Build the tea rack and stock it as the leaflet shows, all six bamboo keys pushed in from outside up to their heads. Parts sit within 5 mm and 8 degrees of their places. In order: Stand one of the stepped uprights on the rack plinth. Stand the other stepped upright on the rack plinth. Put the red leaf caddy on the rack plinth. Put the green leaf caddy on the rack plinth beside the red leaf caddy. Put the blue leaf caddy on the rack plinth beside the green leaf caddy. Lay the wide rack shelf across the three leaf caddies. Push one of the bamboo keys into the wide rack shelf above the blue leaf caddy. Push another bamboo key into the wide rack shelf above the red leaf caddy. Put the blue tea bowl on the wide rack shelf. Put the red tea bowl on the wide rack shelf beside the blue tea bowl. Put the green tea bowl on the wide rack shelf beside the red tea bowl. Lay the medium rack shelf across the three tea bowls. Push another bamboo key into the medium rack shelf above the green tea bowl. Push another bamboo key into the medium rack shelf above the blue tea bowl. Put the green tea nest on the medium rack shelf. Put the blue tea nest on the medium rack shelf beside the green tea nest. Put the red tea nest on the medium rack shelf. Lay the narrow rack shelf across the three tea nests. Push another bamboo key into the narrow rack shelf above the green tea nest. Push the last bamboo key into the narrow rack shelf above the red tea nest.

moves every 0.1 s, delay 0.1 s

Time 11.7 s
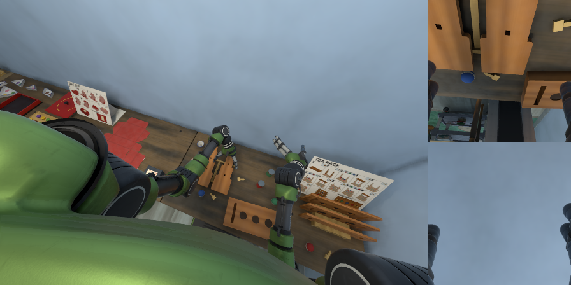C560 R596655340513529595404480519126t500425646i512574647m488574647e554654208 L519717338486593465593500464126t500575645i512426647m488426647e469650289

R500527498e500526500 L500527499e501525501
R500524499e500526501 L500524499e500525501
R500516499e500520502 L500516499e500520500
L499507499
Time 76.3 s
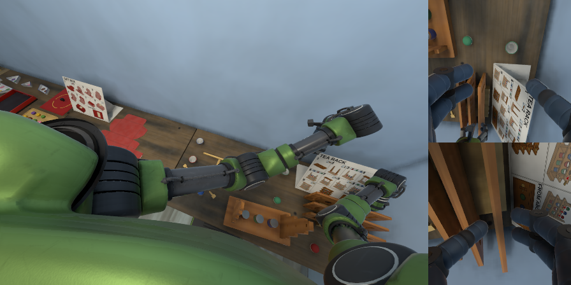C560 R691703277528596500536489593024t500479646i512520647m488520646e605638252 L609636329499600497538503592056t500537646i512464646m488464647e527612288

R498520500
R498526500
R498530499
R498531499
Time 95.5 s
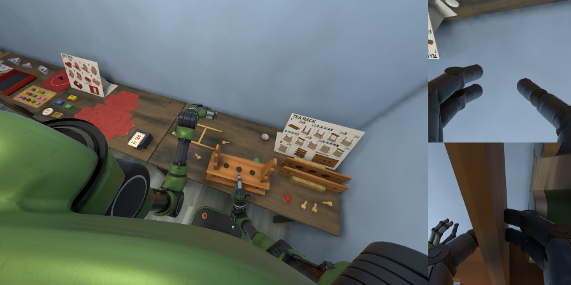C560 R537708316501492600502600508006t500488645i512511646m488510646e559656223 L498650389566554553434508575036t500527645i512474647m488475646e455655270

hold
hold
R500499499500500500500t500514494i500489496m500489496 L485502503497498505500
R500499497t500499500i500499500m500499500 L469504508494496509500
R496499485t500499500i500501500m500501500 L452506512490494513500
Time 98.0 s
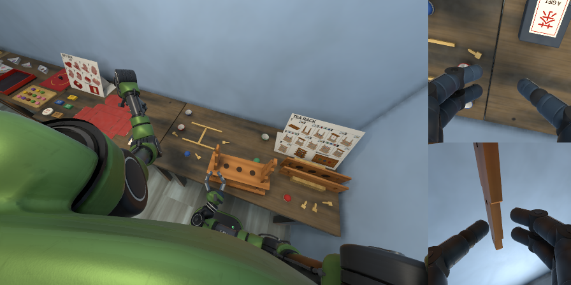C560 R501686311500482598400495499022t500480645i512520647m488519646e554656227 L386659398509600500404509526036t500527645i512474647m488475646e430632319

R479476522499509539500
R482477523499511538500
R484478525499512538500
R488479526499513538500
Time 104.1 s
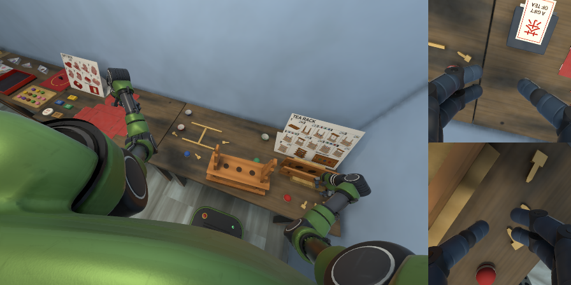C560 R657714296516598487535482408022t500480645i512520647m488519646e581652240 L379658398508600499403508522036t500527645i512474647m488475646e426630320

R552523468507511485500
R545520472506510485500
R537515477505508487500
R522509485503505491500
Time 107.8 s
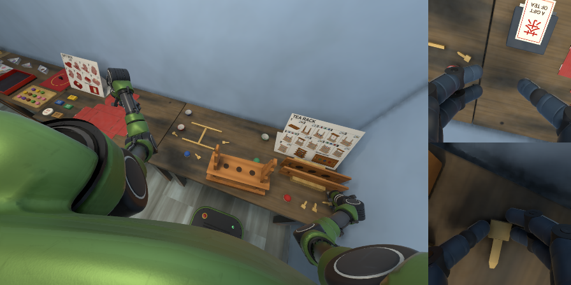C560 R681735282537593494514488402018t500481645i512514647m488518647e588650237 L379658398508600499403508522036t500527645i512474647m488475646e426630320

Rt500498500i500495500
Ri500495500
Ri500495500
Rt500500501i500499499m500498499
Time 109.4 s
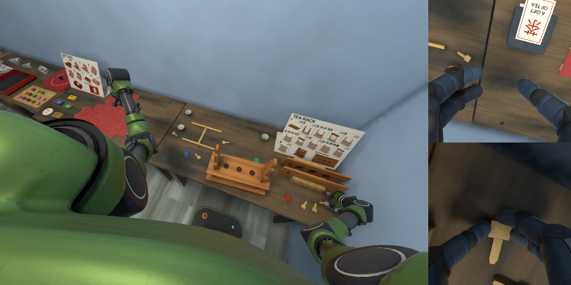C560 R676735282517598496516493402013t500482645i512506646m488518646e594648238 L379658398507600499403508522036t500527645i512474647m488475646e426630320

R494500499501501511500
R494500498501501511500
R495499498501500509500
R497499499501500505500
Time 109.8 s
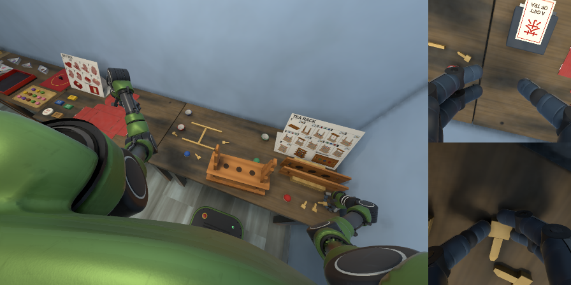C560 R674736282505600497516496401013t500482645i512506646m488518646e599645239 L379658398508600499403508522036t500527645i512474647m488475646e426630320

hold
hold
hold
Rt500501500m500498500
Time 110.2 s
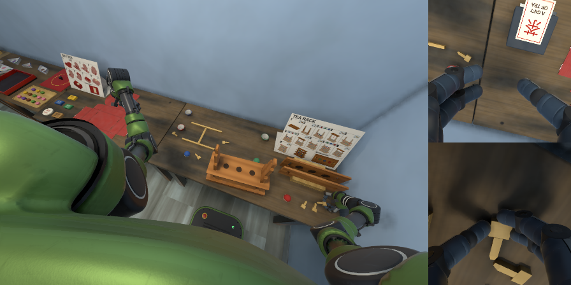C560 R673735282500600498516498401013t500482645i512506646m488518646e601644240 L379658398507600499403508522036t500527645i512474647m488475646e426630320

Rt500501500m500499500
R500500499t500498500i500502500m500502500
Rt500497500i500503500m500503500
Rt500496500i500505500m500504500
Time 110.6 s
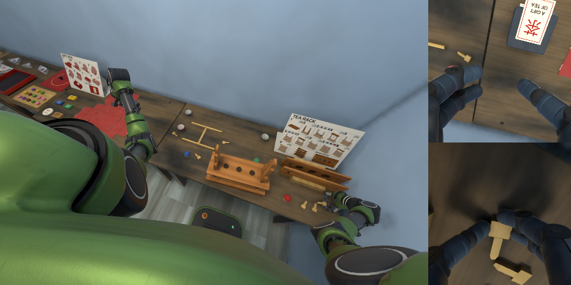C560 R673735282500600498516498401014t500481645i512506646m488519647e601644240 L379658398507600499403508522036t500527645i512474647m488475646e426630320

Rt500492500i500513500m500508500
Ri500517500m500506500
Rt500496501m500503500
hold
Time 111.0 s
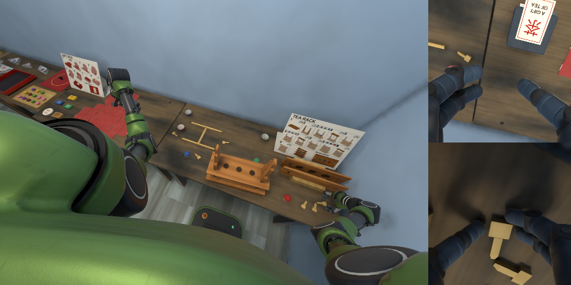C560 R673736281500600498516498401030t500474645i512517646m488525647e601644240 L379658398507600499403508522036t500527645i512474647m488475646e426630320

hold
hold
Rt500500499
R500501499
hold
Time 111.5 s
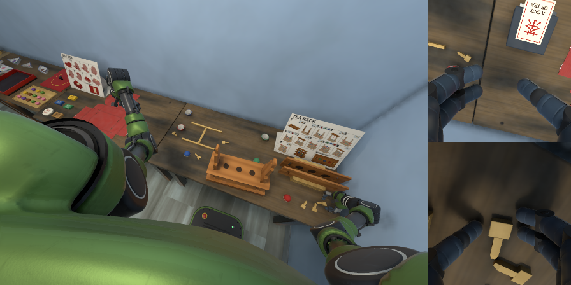C560 R673736281500600498516498401035t500473646i512525646m488526647e601644240 L379658398507600499403508522036t500527645i512474647m488475646e426630320

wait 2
Rt500504501i500496501m500495500
hold
Rt500504500i500496500m500495500
Rt500506500i500494500m500495500
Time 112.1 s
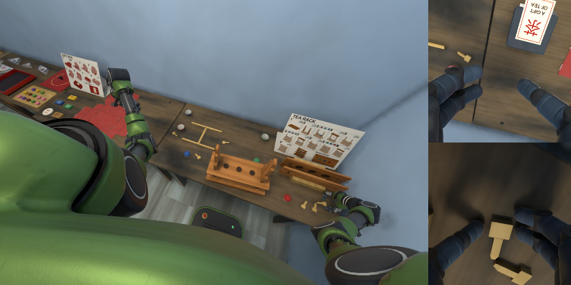C560 R673736282500600498516498401031t500475646i512523647m488523647e601644240 L379658398508600499403508522036t500527645i512474647m488475646e426630320

Rt500506500i500494500m500495500
Rt500505500i500495500m500495500
Rt500505500i500494500m500495500
Rt500501500i500494500m500499500
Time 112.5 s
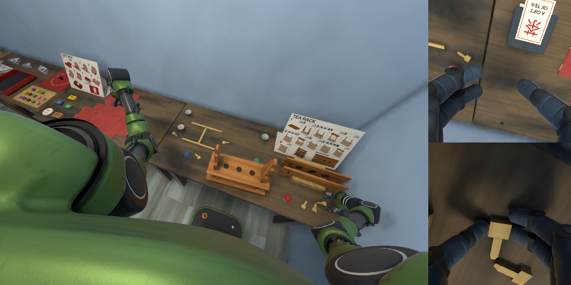C560 R673736282500600498516498401020t500480646i512517647m488518647e601644240 L379658398508600499403508522036t500527645i512474647m488475646e426630320

Ri500494500
Ri500494499
Ri500494499
Ri500495500
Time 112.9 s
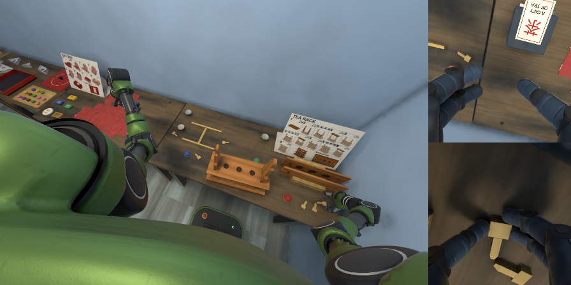C560 R673736282500600498516498401017t500480646i512510647m488518647e601644240 L379658398508600499403508522036t500527645i512474647m488475646e426630320

Ri500496500
Rt500503499i500500499m500497499
Rt500507498i500499499m500494498
Rt500509497i500497498m500492497
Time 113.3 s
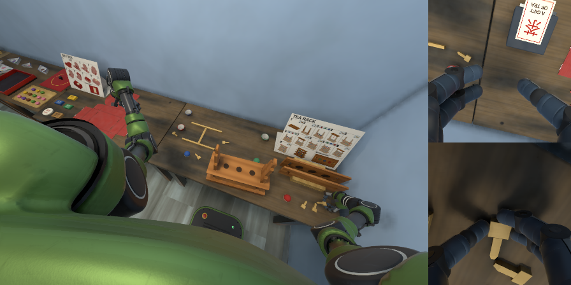C560 R673736282500600498516498401014t500481646i512506646m488518647e601644240 L379658398508600499403508522036t500527645i512474647m488475646e426630320

R500495499
R500487499
R500479499t500506498m500491497
R499476499
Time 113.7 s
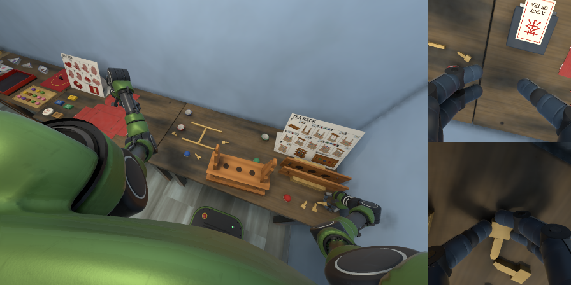C560 R673734281500600498516498401010t500483645i512504645m488518647e600644239 L379658398507600499403508522036t500527645i512474647m488475646e426630320

R500480499
hold
hold
R500499500
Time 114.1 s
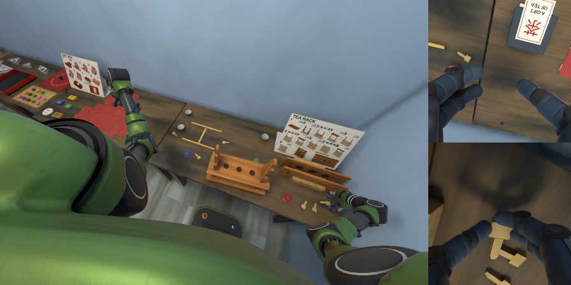C560 R673727281501600498516498401010t500483645i512504645m488518647e598646238 L379658398507600499403508522036t500527645i512474647m488475646e426630320

hold
hold
R488494488
R477487477499502501500
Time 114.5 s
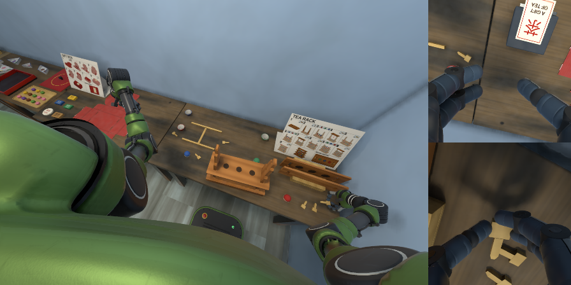C560 R673727282500600498516498401010t500483645i512504645m488518647e597646238 L379658398507600499403508522036t500527645i512474647m488475646e426630320

R466480464499504502500
R463476458500506504500
R465477459501506504500
R472481466501506503500
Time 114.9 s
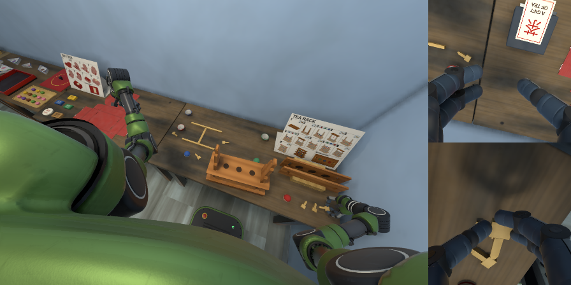C560 R663722272499600498513498401010t500483645i512503645m488518647e584652232 L379658398507600499403508522036t500527645i512474647m488475646e426630320

R483488479
R492495490 L501499499
hold
hold
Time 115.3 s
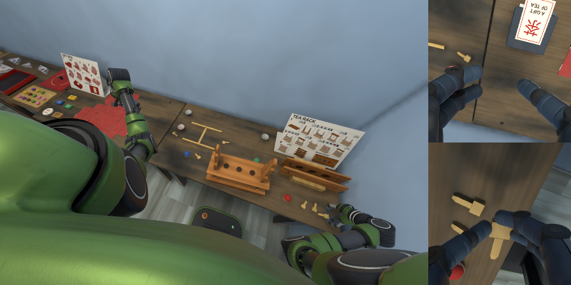C560 R656716263496600499507499400010t500483645i512503645m488518647e576654229 L379658398508600499403508522036t500527645i512474647m488475646e426629320

R500500499500500501500
hold
B503506500
B508517500
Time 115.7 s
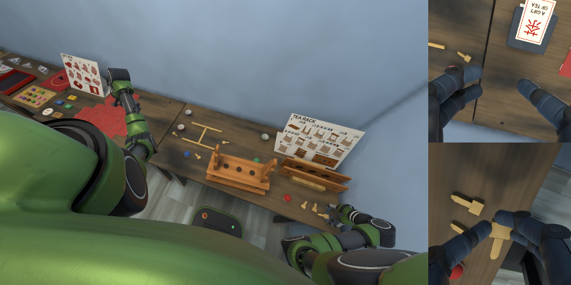C560 R656717263495600499507499400010t500483645i512503645m488518647e576654229 L379658398507600499403508522036t500527645i512474647m488475646e426630320

B514529500
B518539500
B522547500
B526554500
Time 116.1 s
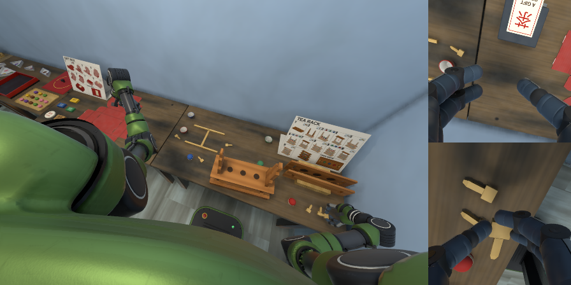C560 R655717264495600499507499400010t500483645i512503645m488518647e574654231 L378658399507600499403507522036t500527645i512474647m488475646e424629322

B528557500
B527558499
B526556499
B525552500
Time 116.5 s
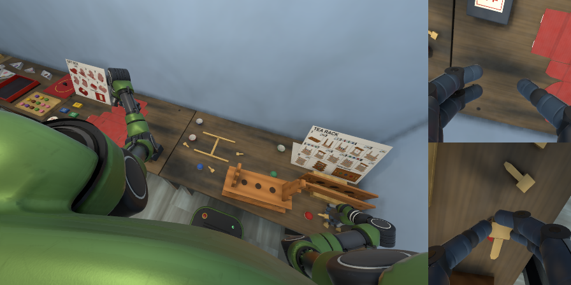C560 R656716263495600498507499400010t500483645i512503645m488518647e576654228 L379659398508600498403508522036t500527645i512474647m488475646e426630320

B522545500
B517536500
B512526500
B506514500
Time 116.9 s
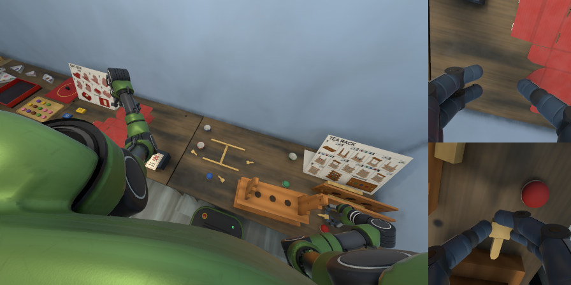C560 R657716262496600498507499400010t500483645i512503645m488518647e577654227 L380659397508600498403508522036t500527645i512474647m488475646e428630319

hold
Rt500505499i500498499m500490497
hold
hold
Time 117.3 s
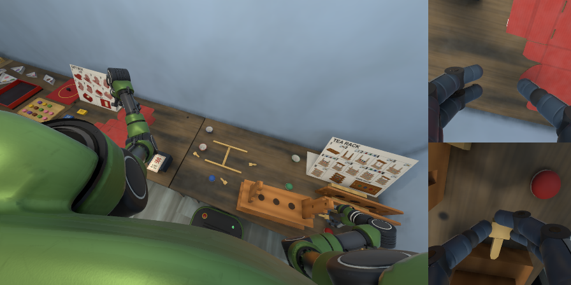C560 R657717262495600499507499400010t500483645i512503644m488518647e576654228 L380658397507600499403508522036t500527645i512474647m488475646e427630320

hold
hold
hold
hold
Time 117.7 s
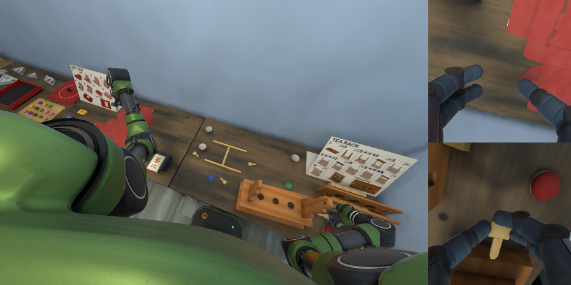C560 R656717263495600498507499400010t500483646i512502644m488517647e576654229 L379659398508600498403508522036t500527645i512474647m488475646e426630320

hold
hold
hold
Rt500506498i500501500
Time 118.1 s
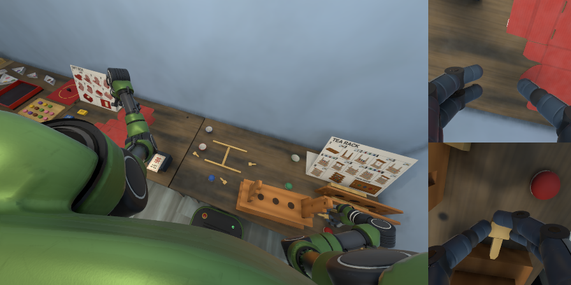C560 R656717263495600499507499400010t500483646i512502644m488517647e576654229 L379658398507600499403508522036t500527645i512474647m488475646e426630320

R499497500
R493485500501502500500
R486470501501504501500
R477456502501506501500
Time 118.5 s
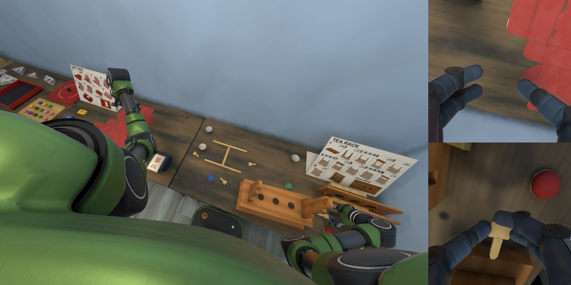C560 R655715263495600499507499400010t500483645i512503644m488517647e575654228 L379658398507600499403508522036t500527645i512474647m488475646e426630320

R470450504501505500500
R461459506500502498500
R455474507499497496500
R461495506498496496500
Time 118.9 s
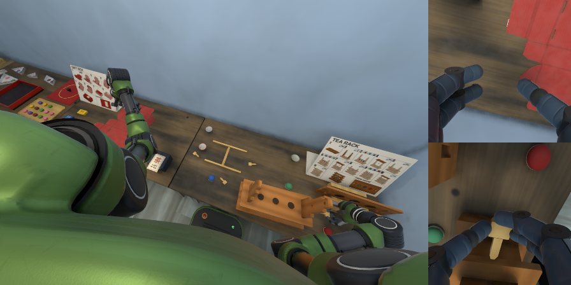C560 R646700265496600500501500400010t500483645i512503644m488517647e565656227 L379658398507600499403508522036t500527645i512474647m488475646e426630320

R473510504498496497500
R487513502
R495509501
hold
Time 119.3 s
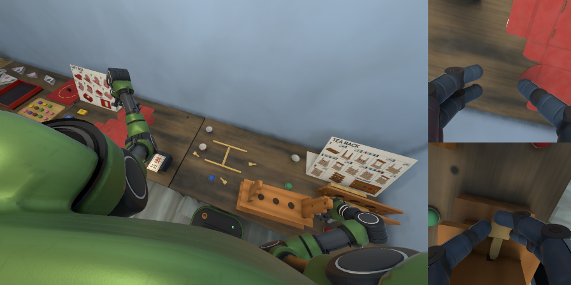C560 R635700267500600498506498400010t500483645i512503644m488517647e555656224 L379658398508600499403508522036t500527645i512474647m488475646e427630320

hold
hold
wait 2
R501500498
hold
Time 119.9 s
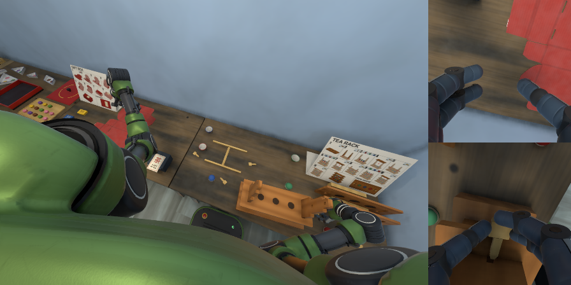C560 R635701267500600498506498400010t500483645i512503644m488517647e554656224 L379658398508600499403508522036t500527645i512474647m488475646e426630320

hold
R501499499
hold
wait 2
R498502500
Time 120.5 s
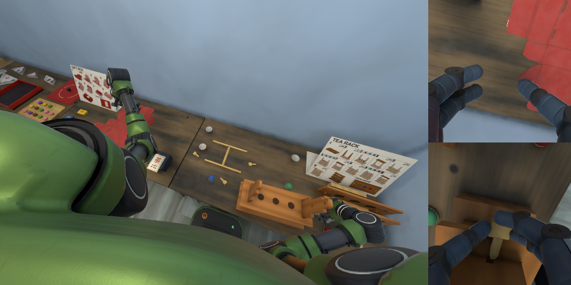C560 R635701267500600498506498400010t500483645i512503644m488517647e554656224 L379658398508600499403508522036t500527645i512474647m488475646e426630320

R495504501
R493504502
R492502502
R492501501
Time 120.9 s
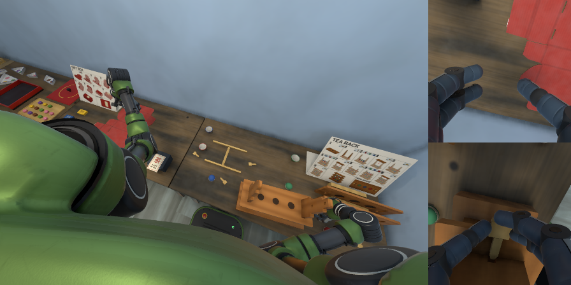C560 R633702267500600498506498400010t500483645i512503644m488517647e553656224 L379658398508600499403508522036t500527645i512474647m488475646e426630320

R492501501
R492501501
R493500501
R495500500
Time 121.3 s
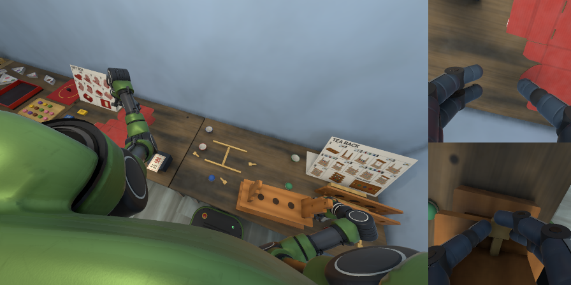C560 R630702268500600498506498400010t500483645i512503644m488517647e551656223 L379658398508600499403508522036t500527645i512474647m488475646e426630320

hold
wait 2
Rt500504499m500493498
Rt500501499m500498499
Rt500499500i500501500m500501500
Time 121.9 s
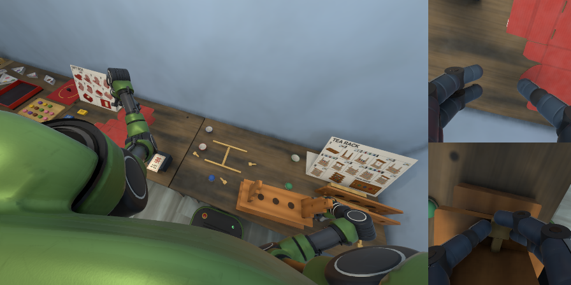C560 R629702268500600498506498400010t500483645i512503644m488518647e550656222 L379658398508600499403508522036t500527645i512474647m488475646e426630320

Rt500498500i500502500m500502500
Rt500497500i500504500m500503500
Rt500496500i500505500m500504500
Rt500492500i500517502m500508500
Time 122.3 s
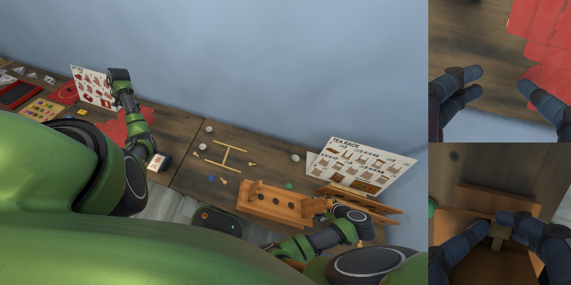C560 R629702268500600498506498400015t500480646i512505644m488520647e550656222 L379658398508600499403508522036t500527645i512474647m488475646e426630320

Rt500495500i500517502m500504499
Ri500514502
Ri500508501
R501500499
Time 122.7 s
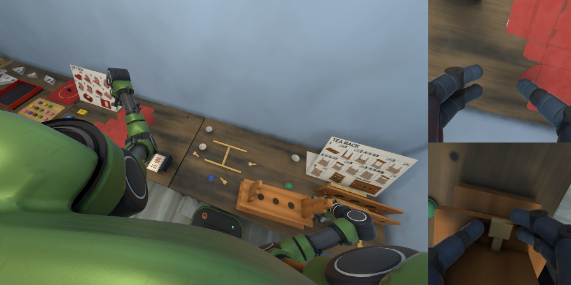C560 R629702268500600498506498400032t500474646i512521646m488525646e550656222 L379658398508600499403508522036t500527645i512474647m488475646e426630320

R507499497500502500500
R513499496501504500500
R514499496501508500500
R511499497501511500500
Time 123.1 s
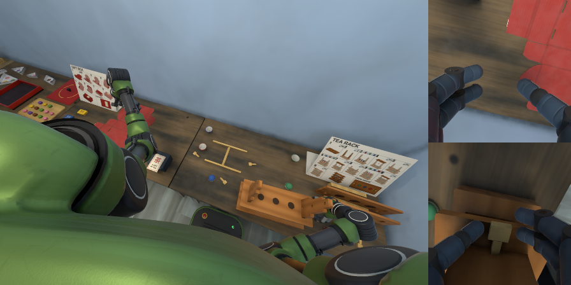C560 R631702268500600498504498400033t500474646i512524646m488525646e551656223 L379658398508600499403508522036t500527645i512474647m488475646e426630320

R508499497501513500500
R507499498501513500500
R506500498501513500500
R506500499501513500500
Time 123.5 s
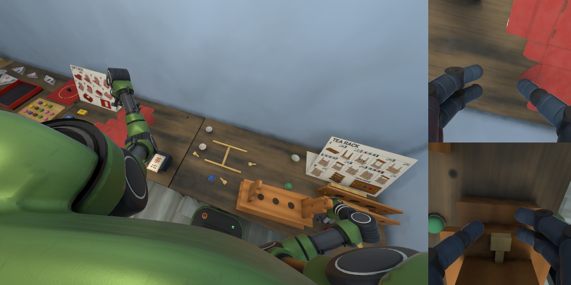C560 R634702267500600499490499401033t500474646i512524646m488525646e551656223 L379658398508600499403508522036t500527645i512474647m488475646e426630320

R507500503501511499500
R507500508501509499500
R504500512
R500500513
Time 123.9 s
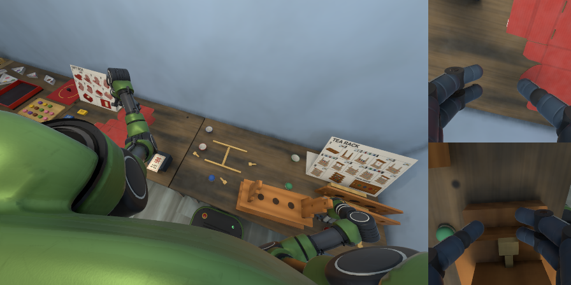C560 R637702269500600500476500403033t500474646i512524646m488525646e552656223 L379658398508600499403508522036t500527645i512474647m488475646e426630320

R494500510
R489500507
R486500504
R486499503
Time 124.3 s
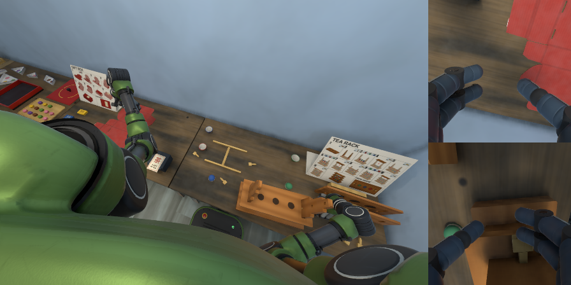C560 R635702273500600500474500403033t500474646i512524646m488525646e551656222 L379658398507600499403508522036t500527645i512474647m488475646e426630320

R490500501
hold
hold
hold
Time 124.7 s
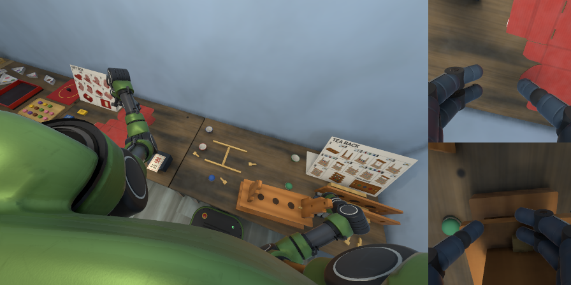C560 R631702274501600500474500403033t500474646i512524646m488525646e549655221 L379658398508600499403508522036t500527645i512474647m488475646e426630320

R508489497t500495500i500505500m500505500 L515505496496503500500
R515477496500500502500t500487500i500513500m500515500 L530511494492507499500
R525469501502501510500t500481500i500520500m500521500 L547518492487510499500
R531467509504501518500m500516500 L556521491485512499500
